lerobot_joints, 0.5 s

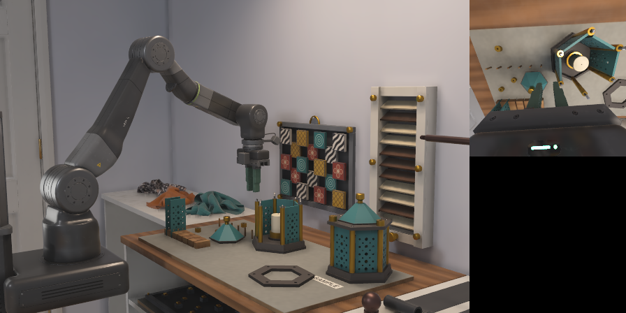R joints -7 43 69 0 68 3, 638 0 1004, 0 0 -100, 6 -100 0, 22. Torso joints 484. Base. Camera -365 -1486 1325, 53 84 -12, 85 -53 -1
{"j1.pos": -6.5, "j2.pos": 43.3, "j3.pos": 69.1, "j4.pos": -0.1, "j5.pos": 67.6, "j6.pos": 3.3, "grip.pos": 20, "t1.pos": 484.0, "forward.pos": 0.0, "left.pos": 0.0, "turn_left.pos": 0.0}

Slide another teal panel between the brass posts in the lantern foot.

{"j1.pos": -17.2, "j2.pos": 34.9, "j3.pos": 82.9, "j4.pos": -0.2, "j5.pos": 62.3, "j6.pos": 15.2, "grip.pos": 20, "t1.pos": 484.0, "forward.pos": -0.1, "left.pos": 0.0, "turn_left.pos": 0.0}
